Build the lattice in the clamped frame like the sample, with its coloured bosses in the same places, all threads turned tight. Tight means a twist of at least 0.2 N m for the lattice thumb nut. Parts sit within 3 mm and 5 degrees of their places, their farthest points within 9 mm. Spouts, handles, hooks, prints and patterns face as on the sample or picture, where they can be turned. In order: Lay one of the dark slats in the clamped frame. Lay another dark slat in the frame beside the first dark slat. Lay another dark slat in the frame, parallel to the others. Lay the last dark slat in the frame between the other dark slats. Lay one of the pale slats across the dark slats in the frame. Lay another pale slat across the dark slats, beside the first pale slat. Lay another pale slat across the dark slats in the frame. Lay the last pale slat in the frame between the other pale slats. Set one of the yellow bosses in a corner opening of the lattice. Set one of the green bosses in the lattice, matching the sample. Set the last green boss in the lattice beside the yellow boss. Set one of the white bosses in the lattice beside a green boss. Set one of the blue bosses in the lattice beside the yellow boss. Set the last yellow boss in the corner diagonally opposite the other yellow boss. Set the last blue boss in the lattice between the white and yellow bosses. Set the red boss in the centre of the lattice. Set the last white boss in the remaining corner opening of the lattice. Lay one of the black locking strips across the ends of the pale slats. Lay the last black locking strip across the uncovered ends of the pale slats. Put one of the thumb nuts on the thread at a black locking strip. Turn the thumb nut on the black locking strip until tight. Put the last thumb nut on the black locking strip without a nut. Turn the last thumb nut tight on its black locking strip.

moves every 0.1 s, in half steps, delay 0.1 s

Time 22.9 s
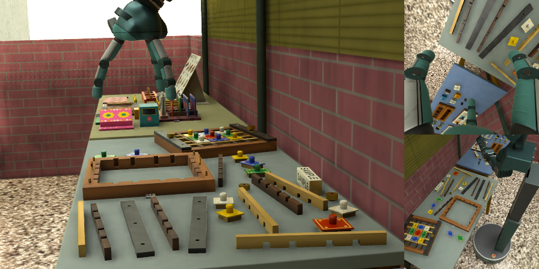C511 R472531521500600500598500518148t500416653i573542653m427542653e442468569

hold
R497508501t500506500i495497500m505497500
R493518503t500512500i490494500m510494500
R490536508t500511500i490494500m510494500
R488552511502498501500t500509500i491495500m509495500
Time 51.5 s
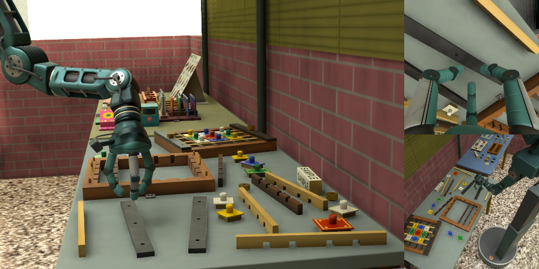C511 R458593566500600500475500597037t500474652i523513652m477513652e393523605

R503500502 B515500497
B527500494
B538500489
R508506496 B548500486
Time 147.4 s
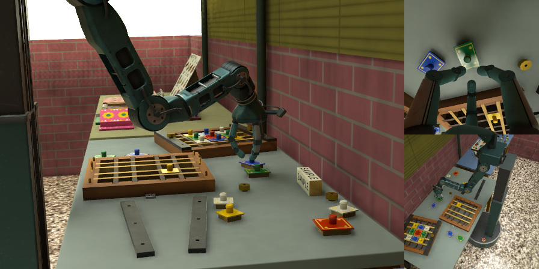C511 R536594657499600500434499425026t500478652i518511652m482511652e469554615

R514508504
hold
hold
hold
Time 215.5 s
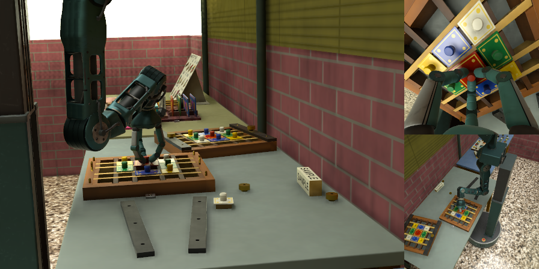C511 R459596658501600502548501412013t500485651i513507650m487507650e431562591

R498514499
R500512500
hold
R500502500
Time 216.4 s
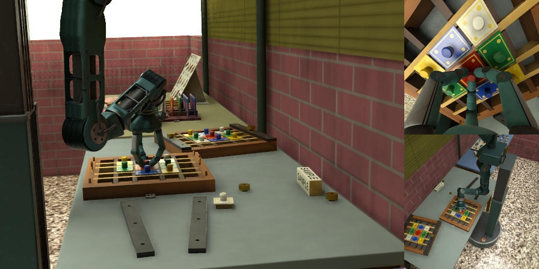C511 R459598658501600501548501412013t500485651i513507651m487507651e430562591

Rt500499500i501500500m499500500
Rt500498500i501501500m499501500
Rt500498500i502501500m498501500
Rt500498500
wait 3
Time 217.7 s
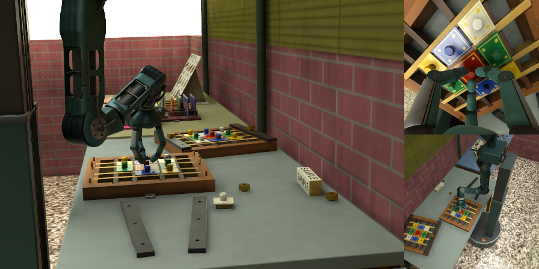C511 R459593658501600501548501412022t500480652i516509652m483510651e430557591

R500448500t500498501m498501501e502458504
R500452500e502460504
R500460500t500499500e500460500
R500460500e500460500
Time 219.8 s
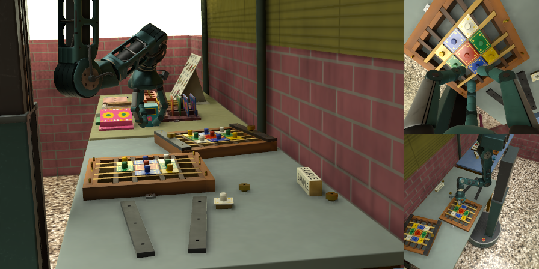C511 R463569651501600501541501409026t500478652i519511652m482511652e426530588

R555528424498526499500
R558530421498528499500
R560532420497528501500
R562530421497528501500
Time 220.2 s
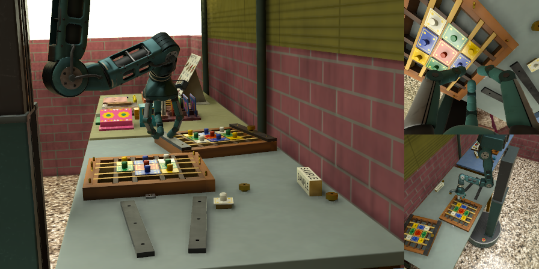C511 R475575635501600502522501402026t500478652i519511652m482511652e420529591

R563530420498528499500
R560530420498528499500
R560530420496530499500
R560532420496528499500
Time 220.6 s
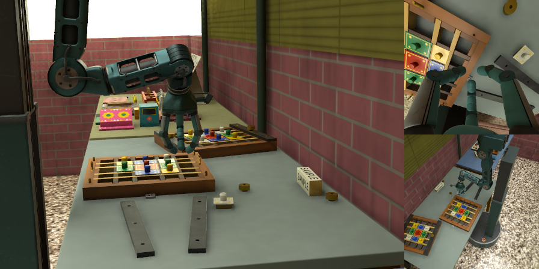C511 R489582618500600501501501400026t500478652i519511652m482511652e424530597

R560532420498528499500
R563530420498528499500
R562528421497526501500
R553528432497524501500
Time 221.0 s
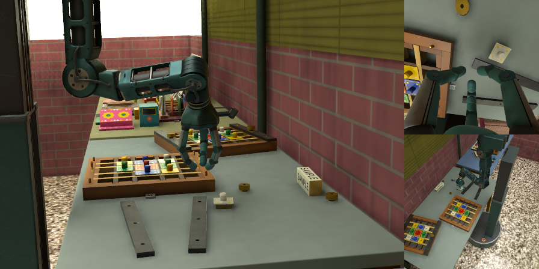C511 R502589600500600500479501402026t500478652i519511652m482511652e436531597

R542526444498522499500
R528522461498514499500
R518516476498508499500
R508510488
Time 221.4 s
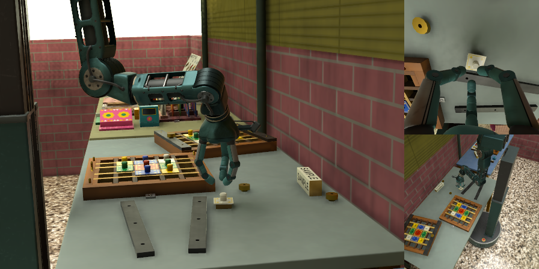C511 R510594590500600500466500406026t500478652i519511652m482511652e443530595

hold
hold
hold
R500512500502500501500
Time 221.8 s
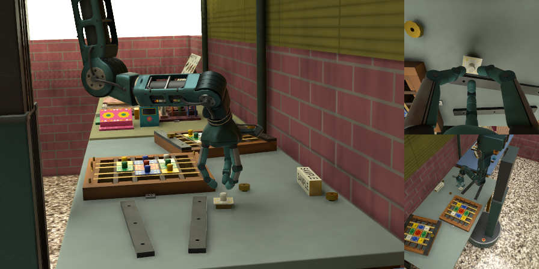C511 R511595589500600500465500406026t500478652i519511652m482511652e443530595

R500524500
R500528500
R498524499t500503500i498499500m502499500
R500518500t500503499i496498499m503498499
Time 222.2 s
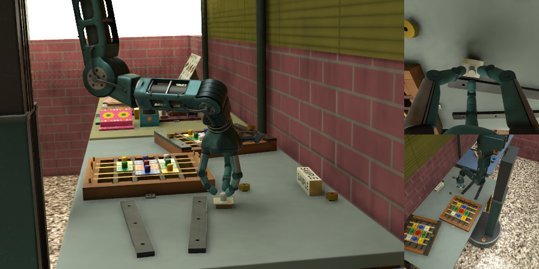C511 R511601589499600500465500406026t500479652i518511652m482510652e444530594

R500512500t500502500i498499500m501499500
R500508500m501500500
R500506500t500503499i496498498m504498498
R500504500t500501500i499499500m501499500
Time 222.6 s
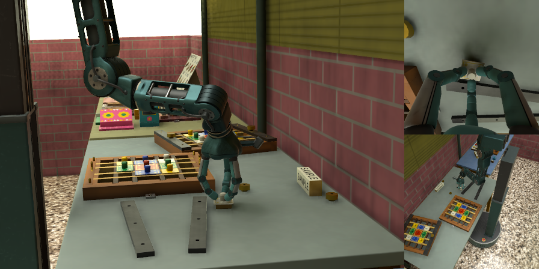C511 R511603589500600500465500406020t500481652i516509652m484509652e445530594

R500502500t500504501i497498501m503498501
Rt500503501i498499501
Rt500504500i497498500m503498500
Rt500502499i499499499m501499499
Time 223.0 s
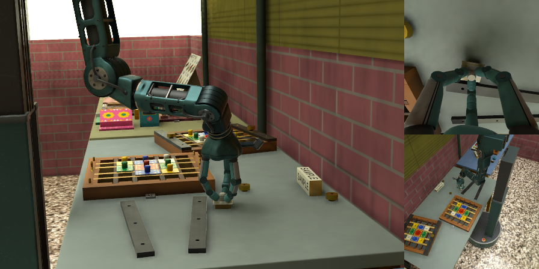C511 R511603589500600500465500406015t500484653i514508653m486508653e445530594

Rt500505498i494497497m506497497
Rt500508496i489494494m510494494
Rt500510495i487493493m513493493
R500498500
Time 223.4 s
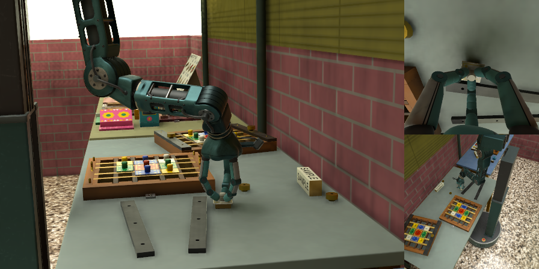C511 R511603589500600500465500406013t500486652i513507652m487508652e445530594

R500486500
R499472502
R491462511500494500500
R479456520500484500500
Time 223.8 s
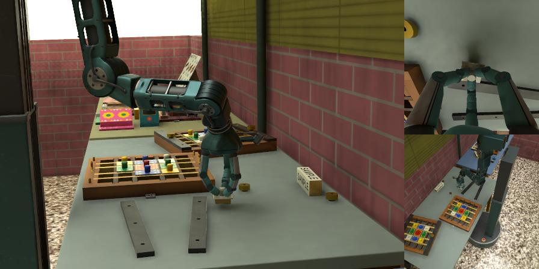C511 R510598589500600500467500406013t500486652i513507652m487507652e443530595

R467464528500474500500
R461476534500468500500
R456488538502466501500
R455494539502464501500
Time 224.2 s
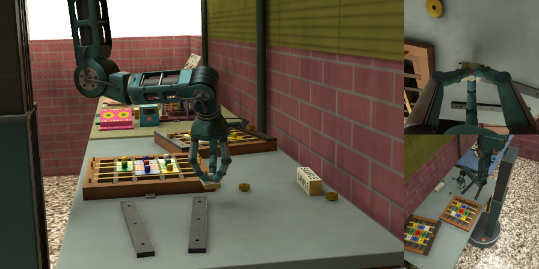C511 R502592596500600500489500401013t500486652i513507652m487507652e437531597

R455494539500464500500
R455494539499464502500
R452494540501464503500
R452496540502464501500
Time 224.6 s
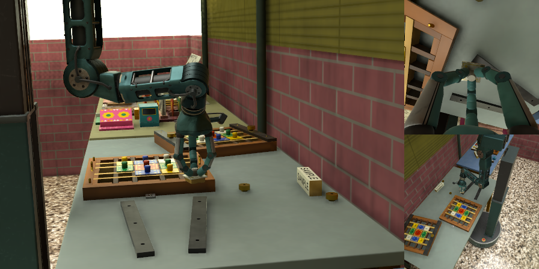C511 R492591605499600500517500401013t500486652i513507652m487507652e430531598

R452496540500464500500
R453494541500464500500
R455494539502464501500
R455496539502462501500
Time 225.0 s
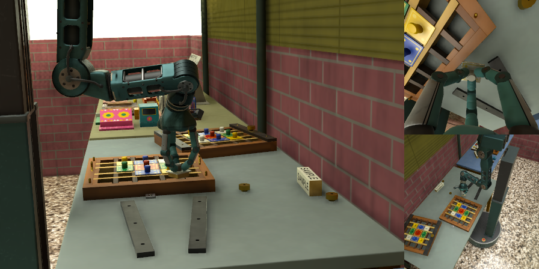C511 R481589614500600500543500410013t500486652i513507652m487507652e423530597

R455496539500464500500
R453496541502464501500
R453494541502464501500
R453494541501464503500
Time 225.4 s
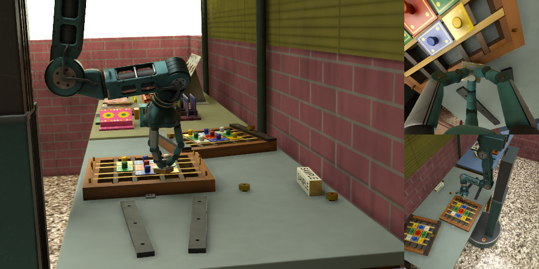C511 R471588623500600499567500425013t500486652i513507652m487507652e419529593

R455494539501464503500
R455494539501464503500
R452494540502464501500
R450496539502464501500
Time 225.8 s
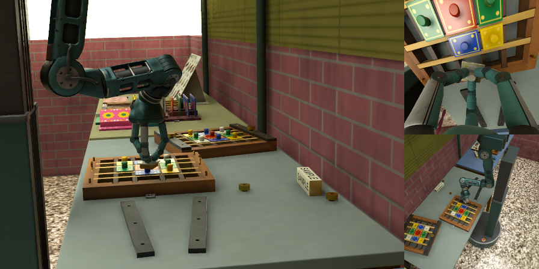C511 R460587632499600499585500447013t500486652i513507652m487507652e420529588

R448496535502464501500
R449498533503464499500
R453506527504468498500
R460514521503474499500
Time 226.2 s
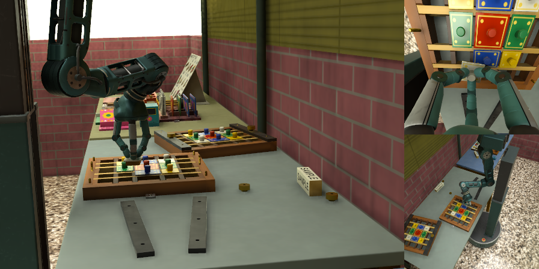C511 R449587639500600500596500471013t500486652i513507652m487507652e423529583

R472520513503484499500
R484522506502492501500
R493516500502496501500
hold
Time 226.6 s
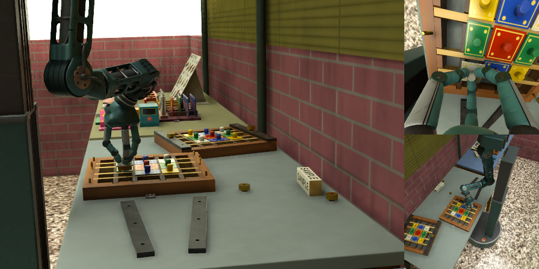C511 R445591640500600501598500479013t500486652i513507652m487507652e424529582

R502500501
hold
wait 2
R500502500
R499506497502500501500
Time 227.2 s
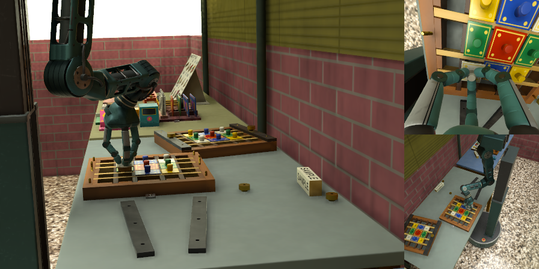C511 R445592640500600501598500479013t500486652i513507652m487507652e424529582

R499510497
R501512498502502501500
R500510500
R500510500
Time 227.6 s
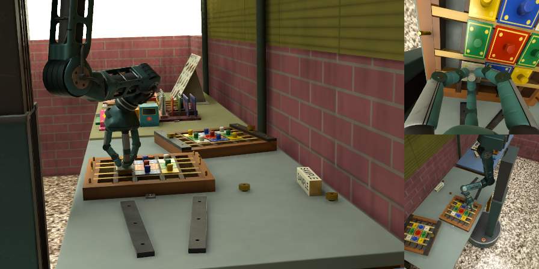C511 R445594640500600503598501478013t500486652i513507652m487507652e424529582

R500510500
R500510500
R500510500
R500510500
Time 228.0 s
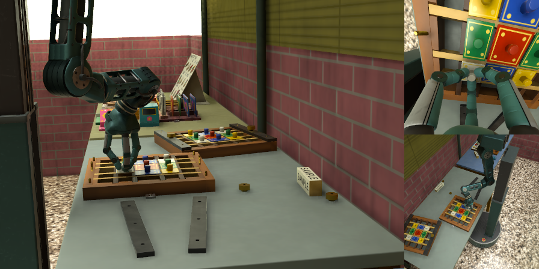C511 R445596640500600503598501478013t500486652i513507652m487507652e424529582

R500510500
R500510500
hold
R500502500
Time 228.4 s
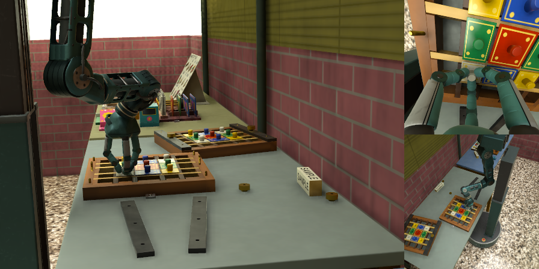C511 R445598640500600503598501478013t500486652i513507652m487507652e424529582

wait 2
Rt500505498i493497497m507496497
Rt500501500i499500500m501500500
Rt500499500i501500500m499500500
Rt500498500i501501500m499501500
Rt500498500i502501500m498501500
Rt500497500i502501500m497502500
Rt500494500i505503500m495503500
Rt500493500i506503500m494504501
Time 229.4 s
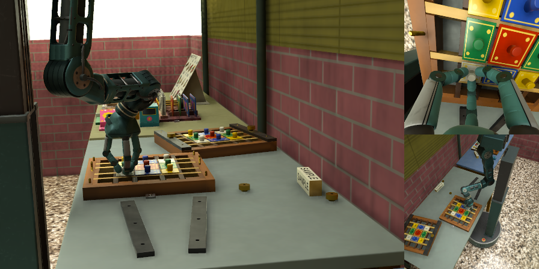C511 R445598640500600503598501478019t500482652i515509652m484509651e424529583

Rt500493500i506503500m494504501
Ri504503500m494503501
R500496500t500498501i501500501m496502502
R500486500t500503500i496498499m502499500
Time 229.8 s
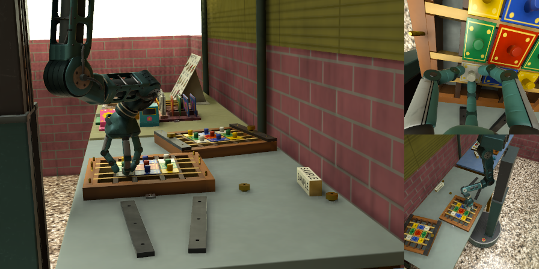C511 R445598640500600502598501478032t500476652i521512652m479512652e424529583

R502474497499500502500t500507498i491495497m509495497
R509466494t500510496i487493494m514492494
R514466493499500502500t500499501i502501501m499501501
R518476491498500503500
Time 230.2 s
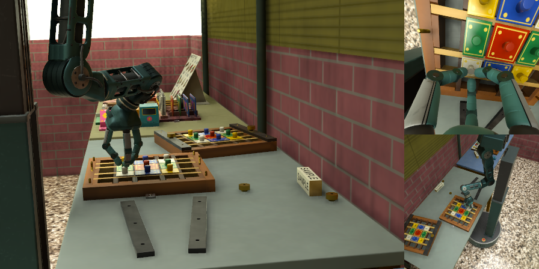C511 R447591639498600502598502478012t500483650i511507649m489507649e423529583

R516486491
hold
R503500499498500499500
hold
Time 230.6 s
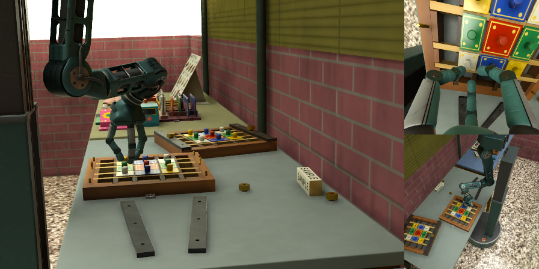C511 R449589638497600501598503478027t500478653i519511652m482511652e424529584

R500500500
Rt500498501i502501501m497501501
Rt500484504i514508504m486508504
Rt500466505i530518505m472516504
Rt500455502i539523503m457525501
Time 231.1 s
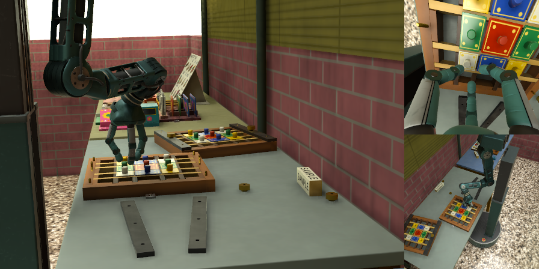C511 R449589638498600501598502478056t500462657i531518656m469518656e424529584

Rt500461498i541524496m460523497
Rt500472496i528516495m474515496
Rt500483496i516509495m485508496
Rt500493498
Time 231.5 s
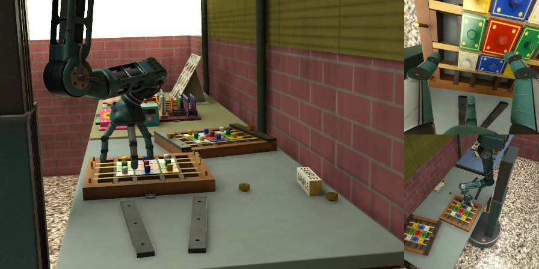C511 R449589638498600501598502478145t500420654i571541654m431540654e424529584

Rt500495498
hold
Rt500498499
R506498502499500497500t500511500i495497500m505497500
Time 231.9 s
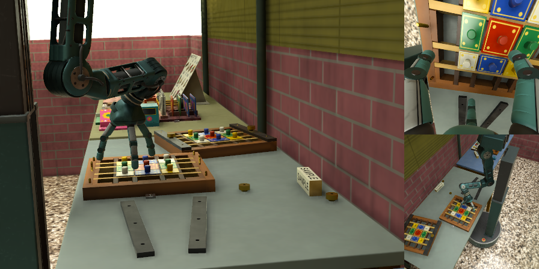C511 R449589638498600501598502478148t500415652i573542652m427542653e424529584

R514494504500498493500t500513500i490494500m510494500
R528490504500496486500t500511500i490494500
R541486503502496479500t500507499i490494499m509495499
R556484499502494475500t500505500i490494500m509495500
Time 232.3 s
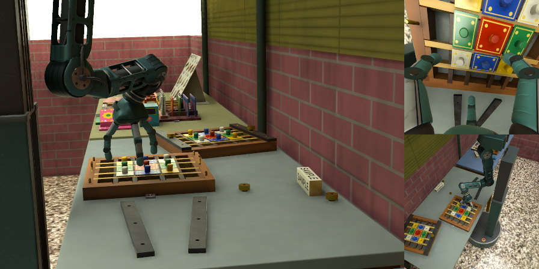C511 R455587639508600501598493480125t500429653i561535653m438536653e424529585

R569484493503492471500t500504500i490494500m509495500
R580486484504488469500t500505500i489494500m510494500
R585492470501486469500t500507500i490494500m510494500
R583500452499488473500t500508500i490494500m510494500
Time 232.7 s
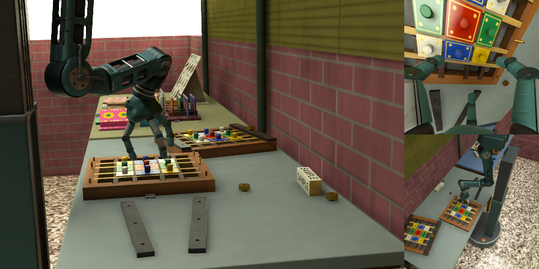C511 R472585635529596505595472488102t500436653i549528652m450529653e423529587

R575506434498488477500t500508500i489494500m510494500
R560514420497486483500t500508500i490494496m510494498
R545520410496488492500t500508500i490494491m510494493
R530524405493490496500t500509500i493496493m510494489
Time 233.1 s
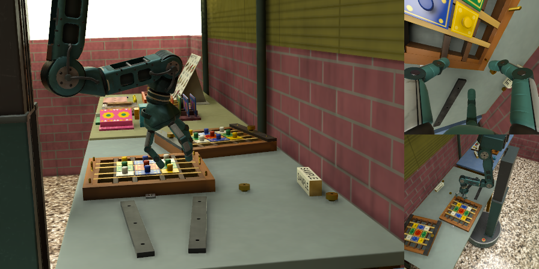C511 R487587619539592507592461498076t500446653i536521649m462522650e419529591

R519526402491488499500t500510499i496498493m505497493
R505526402491488503500t500512493i497498494m504498493
R492526401493490507500t500512489i498499496
R480524400492490512500t500507495i497498498m503498497
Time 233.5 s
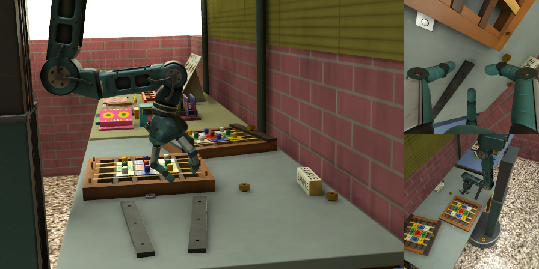C511 R489592597537593507592463508057t500461646i530518640m470518640e418529598

R471522404493490514500t500502502i495497497m505497497
R461520407493492517500t500501498i500500499m499500500
R454518410491494521500t500502497i500500499m501500500
R447516414491494525500t500504496i498499499m503499499
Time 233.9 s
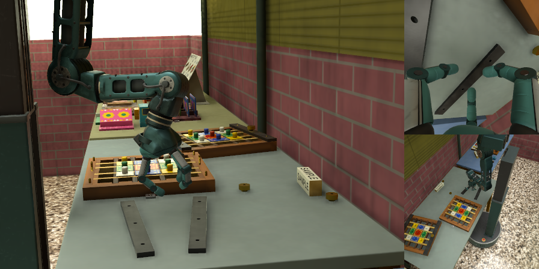C511 R480597577525597505595475516051t500464644i529516639m471517639e423530603

R442514418492494526500t500501497i501501501m499501501
R442512428494494527500t500500497i502501501
R449510440493496524500
R459510456495496518500
